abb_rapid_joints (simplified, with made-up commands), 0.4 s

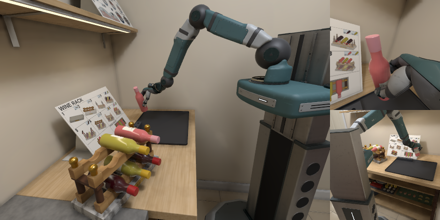R joints 44 55 98 -30 33, 573 -446 155, 51 -3 -86, 33 -92 23, 43, tips 14 18 124, 21 76 125, 4 77 125. Torso joints 772. Base. Camera 561 595 462, -12 -93 -34, -99 15 -4
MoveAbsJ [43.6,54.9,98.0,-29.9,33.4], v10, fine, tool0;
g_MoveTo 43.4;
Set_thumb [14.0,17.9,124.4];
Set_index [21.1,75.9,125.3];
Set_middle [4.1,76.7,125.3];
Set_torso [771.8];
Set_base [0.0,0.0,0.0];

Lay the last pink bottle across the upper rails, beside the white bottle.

MoveAbsJ [36.2,48.6,106.1,-30.6,20.5], v300, fine, tool0;
g_MoveTo 28.3;
Set_thumb [18.0,40.1,119.5];
Set_index [21.0,61.7,122.4];
Set_middle [4.1,69.6,123.3];
